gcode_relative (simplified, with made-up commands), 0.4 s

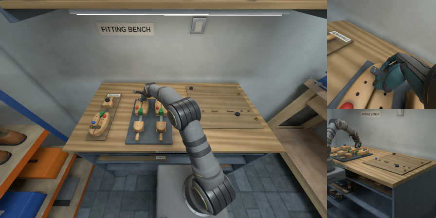R 593 314 53, -7 41 -91, 100 -1 -8, 6, tips 16 25 91, 16 50 91, 6 37 53. Base. Head 0 49. Camera 17 160 622, 65 0 -76, 0 -100 0

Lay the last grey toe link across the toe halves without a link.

G91 G1 X0.0 Y0.0 Z0.0 A0.0 B0.0 C0.0 S4.0
M100 (thumb) -0.2 -4.4 2.5
M100 (index) -0.5 3.5 2.8
